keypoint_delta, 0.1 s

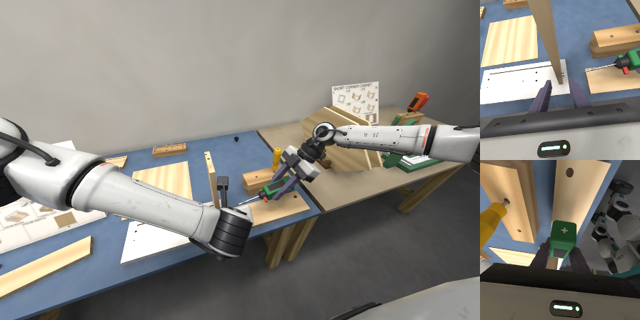R 122 462 379, -53 83 -16, 32 3 -95, 42. L -64 458 279, -19 79 59, 95 0 31, 44. Base. Camera 564, 0 64 77, 100 0 0

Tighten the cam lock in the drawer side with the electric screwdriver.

R489552506480481482473479500 L500500500
